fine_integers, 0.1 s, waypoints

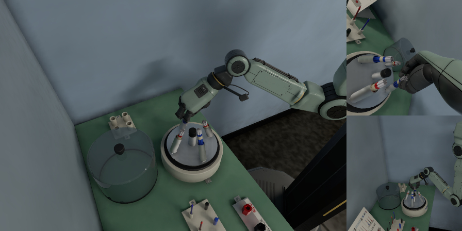R 546 72 1020, 29 -18 -94, 65 76 5, 11, tips 19 40 149, 31 69 150, 8 71 150, -14 52 68. Base. Camera 448 626 1669, 18 -63 -76, -97 -26 -2
54619,7204,102049,9862,26232,-989,1079,1910,4000,14878,3141,6861,15042,835,7118,14971,-1417,5166,6760,0,0,0

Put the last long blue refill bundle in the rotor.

54645,7188,102016,9840,26129,-911,3080,1903,3119,14835,3093,8154,14991,835,8157,14938,-1417,4966,7360,20,-1,-8
